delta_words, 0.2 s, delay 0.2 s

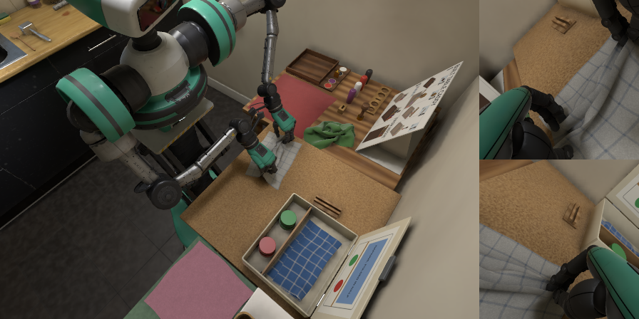R 45 880 535, 0 100 1, 79 0 -61, 0, tips 12 49 121, 25 52 126, 6 63 123, -10 43 56, -22 42 51. L 121 896 687, 0 100 1, -70 0 71, 25, tips 14 -26 124, 24 -67 123, 7 -65 124, -10 -40 66, -21 -40 59. Base. Camera 926, -6 84 55, 100 7 0

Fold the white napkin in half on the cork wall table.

R right 0t505510496i496489495m500497499r500500500l501499501 L left 1 up 2 near 1 tipaway 0 open 25t501512500i500487502m500486501r500500500l500500500 B500500500
